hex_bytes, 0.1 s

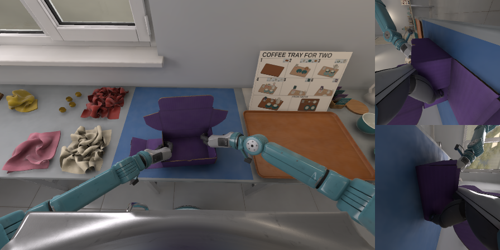R 110 613 349, -15 69 71, -99 -5 -16, 12, tips 19 40 124, 21 68 124, 4 66 123. L -106 619 303, -6 62 78, -100 0 -8, 0, tips 13 -40 123, 21 -52 125, 3 -52 124. Base. Head 0 56. Camera 1427, 0 83 56, 100 0 0

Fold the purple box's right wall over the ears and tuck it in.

800800800800800800FFF800800800800800800800800800800800800800800800FFF800800800800800800800800800800800800800800
